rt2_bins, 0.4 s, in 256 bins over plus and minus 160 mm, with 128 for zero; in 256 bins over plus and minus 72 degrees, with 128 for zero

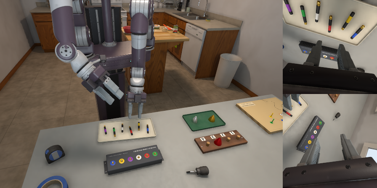R 477 -153 311, 44 55 -71, 58 43 70, 52. L 399 -32 109, 36 -24 -90, 27 95 -14, 40. Camera 955 -296 672, -72 39 -57, 45 89 3

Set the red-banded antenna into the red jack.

0 132 139 120 122 122 147 113 128 109 109 141 132 139 147
